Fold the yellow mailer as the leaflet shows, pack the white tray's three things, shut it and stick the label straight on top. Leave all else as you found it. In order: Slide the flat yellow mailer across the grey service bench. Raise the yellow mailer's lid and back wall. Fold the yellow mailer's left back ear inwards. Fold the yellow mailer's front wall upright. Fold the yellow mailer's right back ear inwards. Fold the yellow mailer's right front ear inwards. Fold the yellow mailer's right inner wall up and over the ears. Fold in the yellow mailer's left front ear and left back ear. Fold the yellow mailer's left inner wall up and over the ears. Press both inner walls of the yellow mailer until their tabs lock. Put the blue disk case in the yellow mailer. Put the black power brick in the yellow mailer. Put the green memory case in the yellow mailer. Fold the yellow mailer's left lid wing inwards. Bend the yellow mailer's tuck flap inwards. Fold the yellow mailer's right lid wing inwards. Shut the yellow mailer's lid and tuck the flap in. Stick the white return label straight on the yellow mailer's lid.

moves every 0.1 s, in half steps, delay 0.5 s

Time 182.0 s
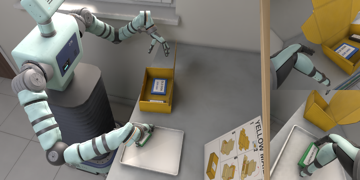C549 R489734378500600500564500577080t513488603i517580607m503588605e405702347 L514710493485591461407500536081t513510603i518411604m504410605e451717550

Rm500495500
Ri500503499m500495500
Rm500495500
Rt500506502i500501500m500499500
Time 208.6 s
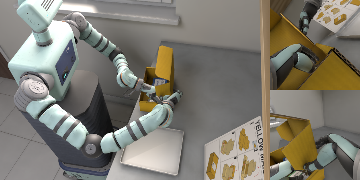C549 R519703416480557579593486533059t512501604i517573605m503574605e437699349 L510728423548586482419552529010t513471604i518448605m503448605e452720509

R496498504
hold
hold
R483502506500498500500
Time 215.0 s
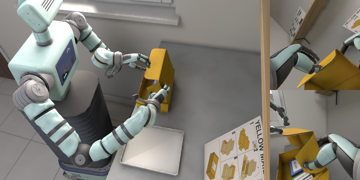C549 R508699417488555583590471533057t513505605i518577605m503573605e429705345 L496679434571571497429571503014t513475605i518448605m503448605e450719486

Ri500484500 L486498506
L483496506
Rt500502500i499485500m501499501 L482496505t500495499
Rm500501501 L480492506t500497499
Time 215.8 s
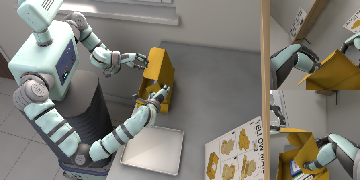C549 R508699417487555583590471533053t512505605i518571606m504571605e429705345 L493678435571571497430571503007t514468603i518448605m503448605e448720485

Ri500502500 Lt499505501
Ri500504500
Ri500504500
Ri500506500
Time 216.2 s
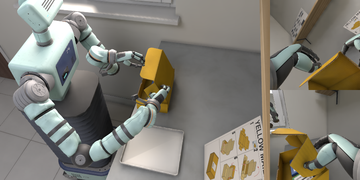C549 R507700417487555582590471533050t512505605i517563605m504573605e429705345 L489676436571570497430571503007t513468603i518448605m503448605e446721483

Ri500505500
Rt501501499i500504500 L496496504
hold
Rt501501500 L497496506
hold
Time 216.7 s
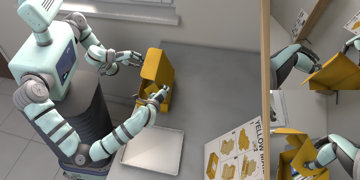C549 R507700417487555582590471533052t512506605i517568605m504573605e429705345 L489676436571570497430571503012t513473604i518448605m503448605e446721482

hold
Rt501500500
R495498506500506500500 L515496498500504500500e517492511
R489496509499512501500 L546492491500508503500e536482517
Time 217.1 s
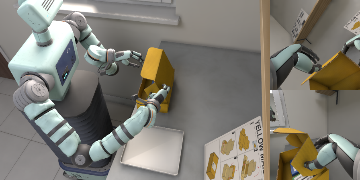C549 R507700417487555582590471533054t513506604i517572605m504573605e429705345 L489676437571570497430571503012t513473604i518448605m503448605e446721482

R488494510499512501500 L552502491500508503500
R488496510500508500500t501499501 L527522498
R485498508 L499534504499502499500
R480500506501500499500 L478536507500504494500
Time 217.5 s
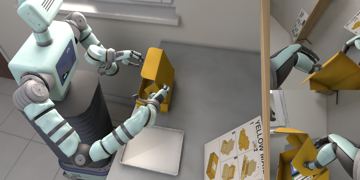C549 R507700417488555583590471532054t513506604i517573605m504573605e428705345 L490676436571570496430571504012t513473604i518448605m503448605e447720483

R479500508 L469538510499506486500
R482500505497498500500 L471540511496508475500e502508589
R485504505493494505500 L472544510495512468500t500503501e510496604
R485506505489492509500 L472550510494514465500e507488604
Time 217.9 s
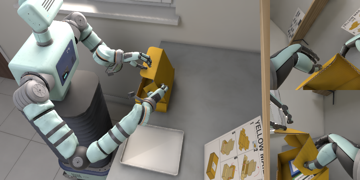C549 R505700419493556583592472526055t512505605i517573605m504573605e425706343 L497680435570571493429570506011t512472604i518448605m503448605e450720489

R483508503486492509500t500500499 L476556511493516463500t500504501e505482597
R485510502486490509500t499500500i500497501 L482558508491520462500e508476586
R487506502489492506500t499500500i500496501m500498500 L487546505492518471500e506480558
R493504502493496505500i500495501 Lt500501500
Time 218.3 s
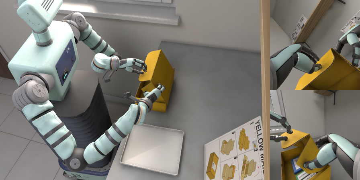C549 R501700419491557582592473529056t513505605i517574605m504574605e424706341 L491689436581558487443582509010t513471604i518448605m503448605e449722507

Ri500493501m499496501 L500504500500502497500t500499500
Rm499496500 Li500502500
Ri500493500m499496500 Li500501500
Ri499493500m500496500
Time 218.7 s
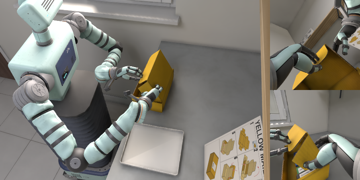C549 R498702419483563576591481536058t513505605i518577605m504576605e426702339 L487700437590534474468594509014t512474605i518447606m503448605e450718525

Li500499500
R500498500500500500500 L488496508500502500500i500498500
R504496498i499494500 L467496518500504500500
R504492501506508497500 L453506524500506500500i500499500
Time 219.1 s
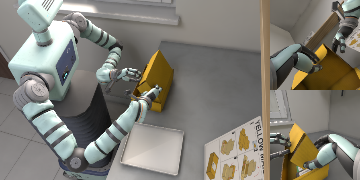C549 R498702419483564575591482536056t513505605i519575606m503574605e426701339 L487700437591532473469595510012t513473605i518450605m503448605e450718525

R499488507510516493500m500501500 L446518529499508499500e477498536
R496486510514522491500m500502500 L447536525e473502532
R493486510514524491500i500500499 L457560517500502497500e465510523
R493488507510516493500 L474570511e469514513
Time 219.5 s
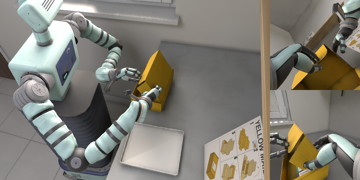C549 R499702419483564575592482536053t513505605i518571606m503571606e426701339 L483700439590533471469595510012t513473605i518449605m503448605e449718528

R499494504506506497500i500503500m500501500 L490570505499500499500e477512504
Ri500504501 L504564498
Rt501501500 L511556497
L510536498
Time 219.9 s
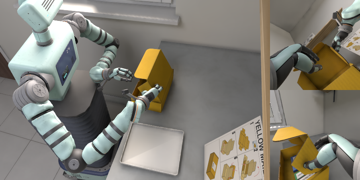C549 R499700421498557582595474520053t512505605i517569605m503572606e421707340 L473709444589531467471595511012t513473605i518448605m503448605e442719534

L503512500
L499500501
Rt500502500
hold
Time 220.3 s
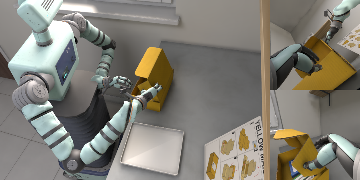C549 R499699421501555583595473517056t513504605i517573606m503573606e420708341 L473724444589530467472595510012t513473605i518448605m503448605e438722534

R495498506500504500500 L504498501500502500500
R489498512500508500500 L513498504500508500500
R489498512499508499500 L516496504
R493500507500504497500 L514496499500504500500
R494502503t502501500 L511498497
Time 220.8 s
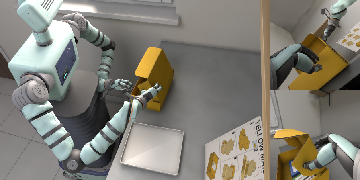C549 R499699421501555583595473517055t513505605i517573606m503573606e420708341 L474726444589531467471595510012t513473605i518448605m503448605e438722534

R496504502 L510498495
R496504502t502501499i501499499 L510498495i500499501
R496504502497498500500i501498499 L510498495
R497504500494496503500t502500500 L510498495e512496492
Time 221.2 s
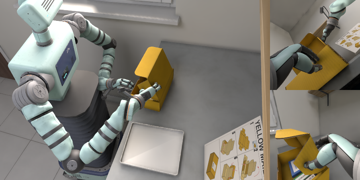C549 R498700422505555583595472513054t512506605i517573606m503573606e419710342 L476726444588531464471595512012t513473605i518449605m503448605e440720536

R499502499493496507500t500499500i500497500 L513498495
R500502500492494509500m500498499 L514498494
R500504500492494509500i500497500m500497499 L513498495i500497501
R499502499495496506500t499499501i500497501 L508498497
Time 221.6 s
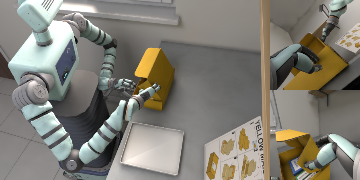C549 R498701423505555583595472513055t513507604i518575605m503574606e418710342 L478726443588531463472595512012t513473605i518449605m503449605e441720535

Rm500496500 Li500496501
hold
hold
R499498501 L500496500500498500500i501496501
